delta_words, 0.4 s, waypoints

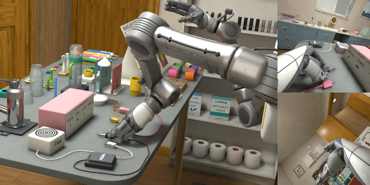R 163 268 1796, -90 -8 -42, -38 -34 86, 104, tips 9 -10 133, 25 112 135, 7 113 135, -11 113 131. L -40 630 1418, -72 68 12, 16 0 99, 13, tips 15 -30 134, 17 -72 136, 6 -47 80, -11 -43 71. Camera 652, 2 32 95, 100 -7 0

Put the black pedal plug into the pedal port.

R right 0 tipaway 0 L left 2 down 6 tipaway 0 close 10t501494500i500509500m500500500r500500499
